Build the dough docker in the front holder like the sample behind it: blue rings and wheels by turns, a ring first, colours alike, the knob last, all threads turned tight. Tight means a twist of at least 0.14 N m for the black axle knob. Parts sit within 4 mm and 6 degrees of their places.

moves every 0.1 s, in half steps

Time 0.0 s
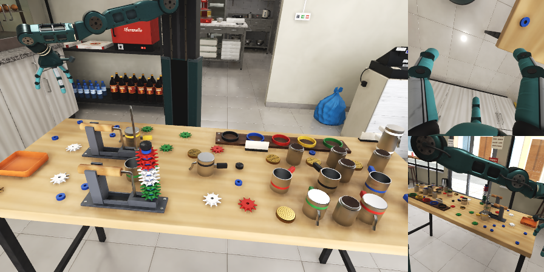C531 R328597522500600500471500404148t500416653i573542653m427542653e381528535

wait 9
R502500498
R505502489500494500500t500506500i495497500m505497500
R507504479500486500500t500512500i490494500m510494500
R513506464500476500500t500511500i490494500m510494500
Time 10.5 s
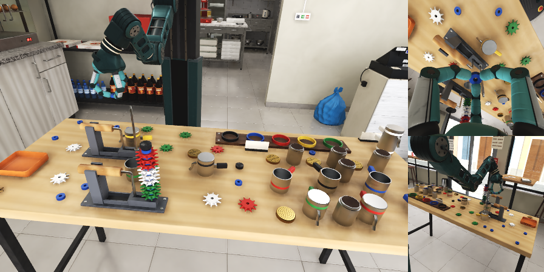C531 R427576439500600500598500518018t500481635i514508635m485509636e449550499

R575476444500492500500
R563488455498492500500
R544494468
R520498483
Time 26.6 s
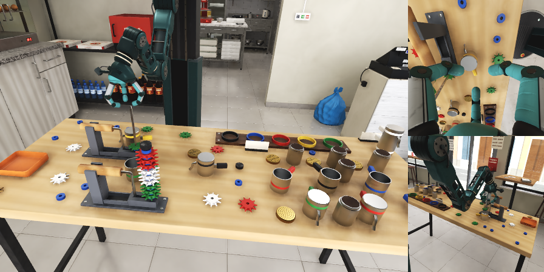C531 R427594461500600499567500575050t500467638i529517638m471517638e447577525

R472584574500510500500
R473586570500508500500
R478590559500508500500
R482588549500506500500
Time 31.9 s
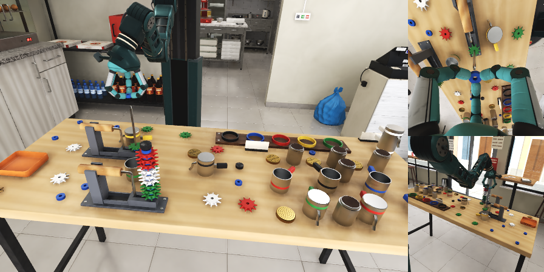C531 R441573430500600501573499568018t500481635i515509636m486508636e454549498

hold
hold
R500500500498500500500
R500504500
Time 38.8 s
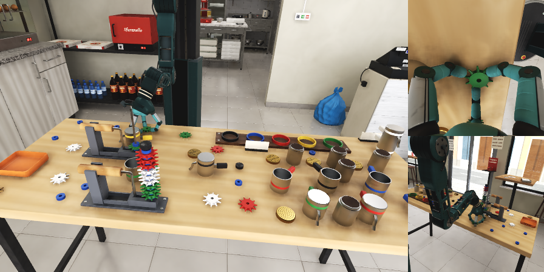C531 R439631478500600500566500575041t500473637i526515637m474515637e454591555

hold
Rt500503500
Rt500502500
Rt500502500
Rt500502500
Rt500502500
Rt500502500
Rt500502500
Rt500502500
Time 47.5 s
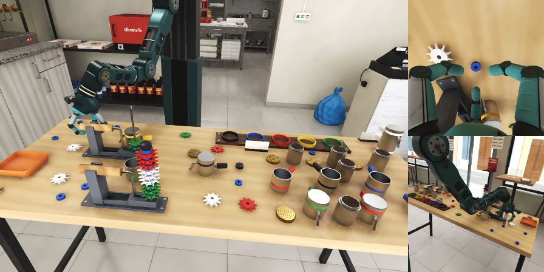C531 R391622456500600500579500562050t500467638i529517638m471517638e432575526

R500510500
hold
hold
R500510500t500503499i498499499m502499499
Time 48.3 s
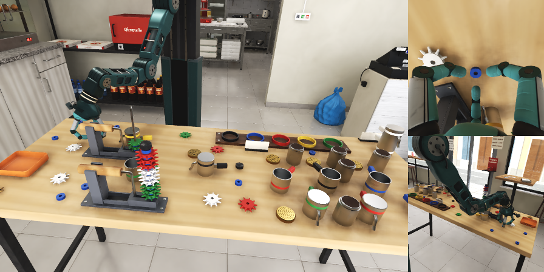C531 R391627456500600500579500562041t500472637i525515637m475515637e433575526

R500518500t500502499i499499499m501499499
R500518500t500502500i498499500m502499500
R500516500t500501500
R500510500
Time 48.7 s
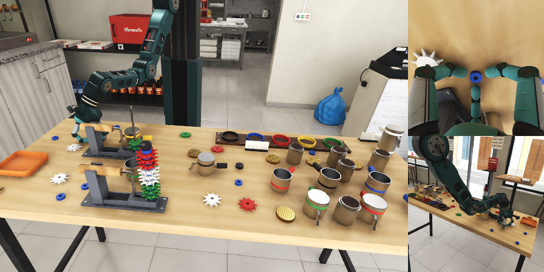C531 R391631456500600500579500562037t500473636i523514636m477514636e433576527

hold
hold
R500500500502498500500t500504500i496497500m504497500
hold
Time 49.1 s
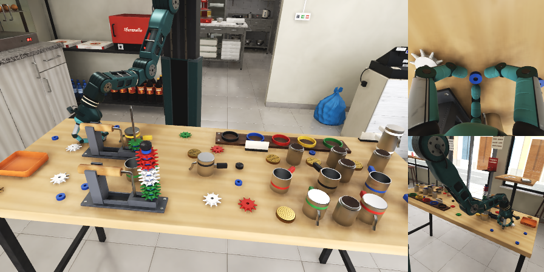C531 R391631456500600500578499562033t500475636i521512637m479512637e433575527

Rt500504500i496497500m504497500
Rt500503500i496497500m504497500
Rt500503500i496497500m504497500
Rt500503500i496497500m504497500
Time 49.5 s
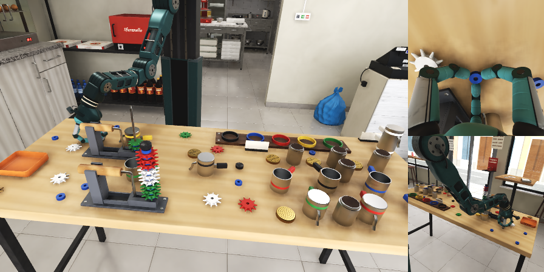C531 R391631456500600501578499562022t500479636i516509637m484509637e432575526

Rt500504500i496497500m504497500
Rt500501500i499500500m501500500
Rt500501499i497498498m503498498
Rt500502498i495497496m505497496
Rt500504496i493496494m507496494
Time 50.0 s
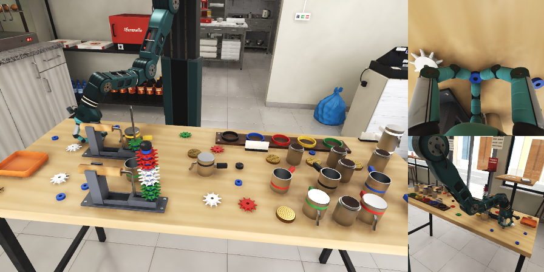C531 R391631456500600501578499562019t500480636i515509636m485509636e432575526

Rt500504497i493496495m507496495
R500498500
R502484500498500502500
R502464500
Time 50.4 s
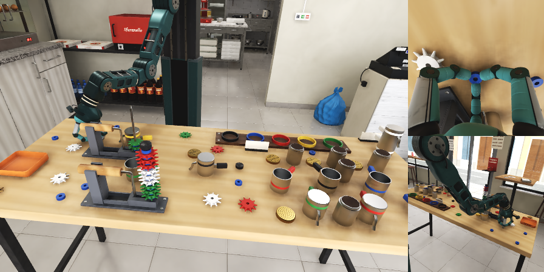C531 R391629456500600500578500562019t500481635i515508636m485508636e433576527

R504436497
R507412495
R517394488500498500500
R528390482
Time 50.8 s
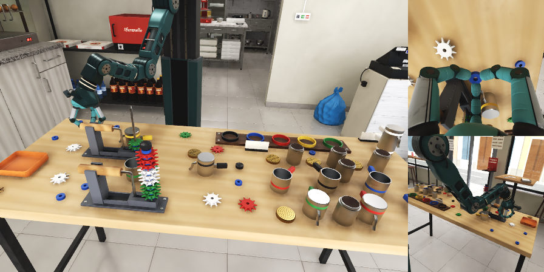C531 R393611454499600499578501563019t500481635i515508636m485508636e433574524

R543394472
R556402466
R569412459
R577418458
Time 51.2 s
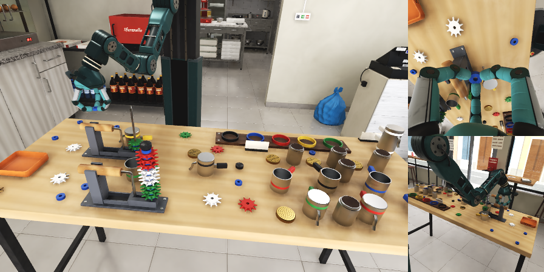C531 R405592447499600499578501563019t500481635i515508636m485508636e436567515

R579422459502502500500
R581424459
R587434454500502498500
R590444452500502498500
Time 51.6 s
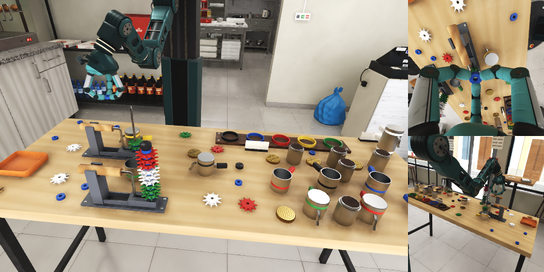C531 R422577438500600500579501562019t500481635i515508636m485508636e443558505

R594462449
R592476451
R576490464500498500500
R554494479
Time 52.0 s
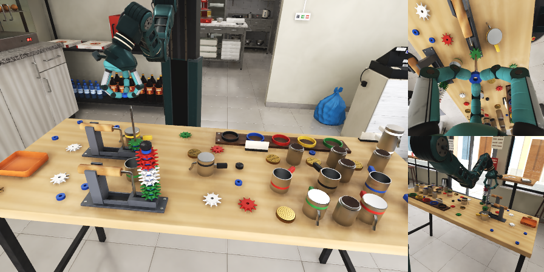C531 R439573430499600500578500562019t500481635i515508636m485508636e453548498

R527498490
hold
hold
hold
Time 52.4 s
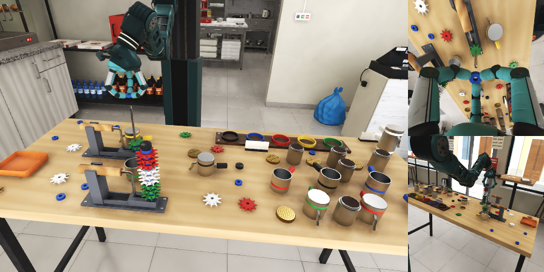C531 R442572429500600500578500562019t500481635i515508636m485508636e455547498

hold
R500520502
R498538502
R498544502
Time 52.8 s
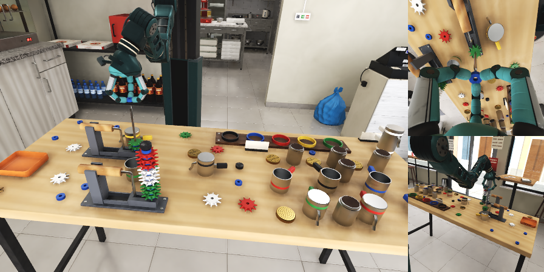C531 R441577429500600500578500562019t500481635i515508636m485508636e455549499

R498536500
R500534500
R500534500
R500546502
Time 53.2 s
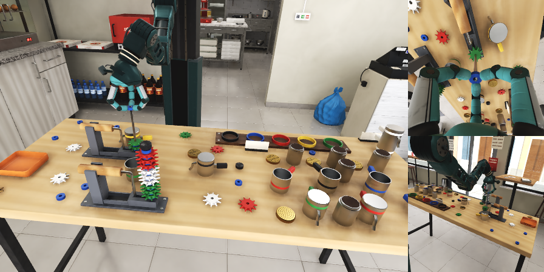C531 R441584429500600500578500562019t500481635i515508636m485508636e455553501

R500564502
R500574500
R500572500
R500556500
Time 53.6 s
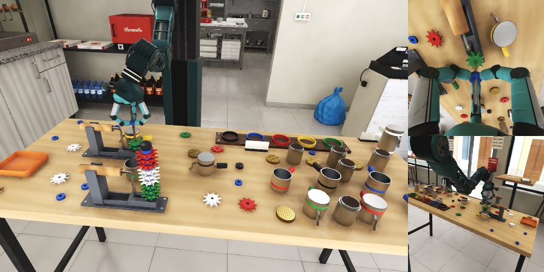C531 R441599430500600500578500562019t500481635i515508636m485508636e455557504

R500538500
R500516500
hold
R500500500
hold
Rt500502499i495497497m505497497
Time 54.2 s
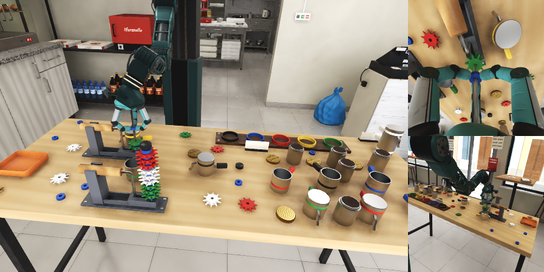C531 R441602430500600500578500562019t500481635i515508636m485508636e455559505

Rt500501500i498499499m502499499
Rt500499500i501500500m499500500
R500498500500500498500t500499500i501501500m499501500
R500494500t500498500i502501500m498501500
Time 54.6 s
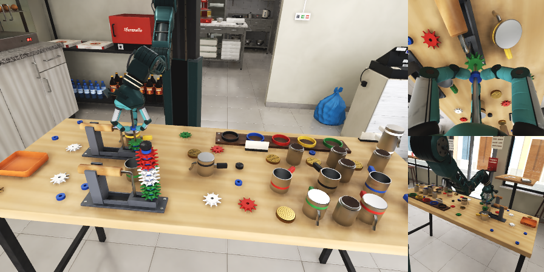C531 R441602429500600500578500562021t500480636i516509636m484509636e455559505

R498478500t500497500i502501500m498501500
R498458500t500494500i506503500m494503500
R500430500t500489501i510506500m490506500
R500410500t500490502i511506502m489506502
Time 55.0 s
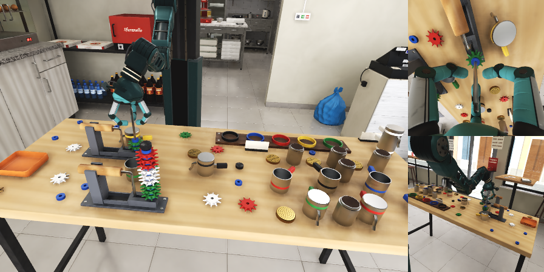C531 R441594429501600500578500562033t500473636i521512636m479512636e455557504

R500402500
R503408504
R517428518
R531452536
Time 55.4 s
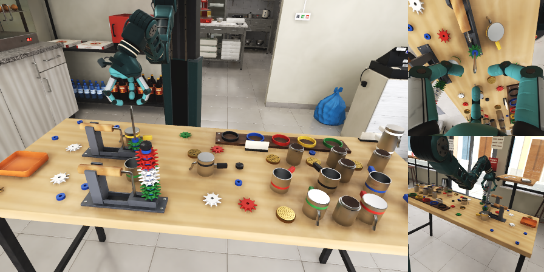C531 R442576431501600499578500562049t500466638i528516638m472516638e455551500

R546484558502498500500
R558512575502496500500
R561544579502492502500
R558566575500490500500
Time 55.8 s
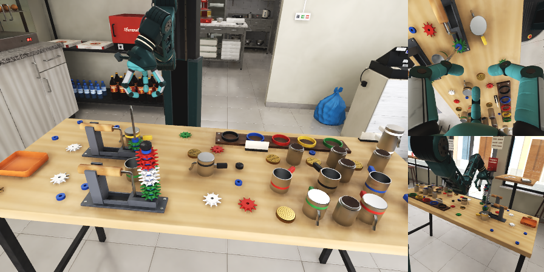C531 R453577444500600499577500564050t500466638i529516638m471516638e461561507

R559578565502488500500
R562582556502486500500
R565582550502484500500
R565584548500482500500
